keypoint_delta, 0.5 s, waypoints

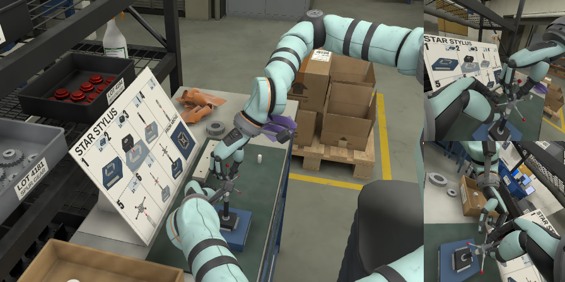R 24 599 683, 1 100 0, -94 1 -35, 3, tips 11 31 104, 20 47 106, 5 46 104. L 0 617 653, 59 57 57, 70 0 -72, 7, tips 12 -25 105, 13 -53 106, 5 -37 62. Base. Camera 1649, -1 59 81, 100 2 0

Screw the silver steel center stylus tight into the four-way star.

R500500498501500484491500516t500498500i500502500m500502500 L500499500502502496496502502t500500500i500500500m500500500 B501501500
